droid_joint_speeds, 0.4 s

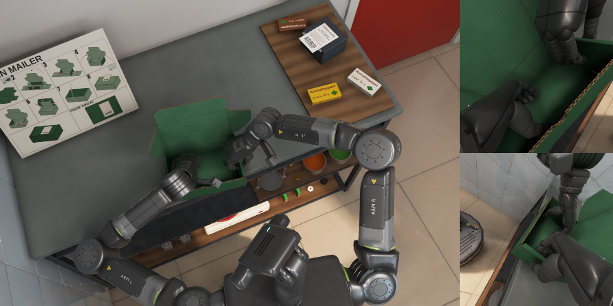R joints 135 13 -124 87 -29 48 129, 483 36 911, 2 -12 -99, -10 99 -12, 4, tips 17 41 121, 20 60 124, 4 61 123, -12 61 122, -27 62 109. L joints 80 54 -58 125 60 -88 51, 484 188 878, -2 0 -100, -98 21 2, 60, tips 15 -9 125, 21 -86 126, 4 -82 125, -12 -85 122, -27 -87 110. Torso joints 169. Base. Camera -51 112 2191, 41 -3 -91, -17 -98 -4

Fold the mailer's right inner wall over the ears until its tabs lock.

[-0.10, 0.09, 0.12, 0.01, -0.15, 0.05, 0.07, 1.00, -0.001, 0.004, -0.001, 0.001, -0.007, -0.001, 0.000, -0.005, -0.002, 0.000, -0.012, -0.007, -0.001, -0.004, 0.000, -0.01, 0.00, -0.01, 0.00, -0.01, 0.00, 0.00, 0.36, 0.000, 0.000, 0.000, 0.002, 0.004, 0.000, 0.001, -0.004, -0.002, 0.000, 0.000, 0.000, 0.000, 0.000, 0.000, 0.003, 0.000, 0.000, 0.000]
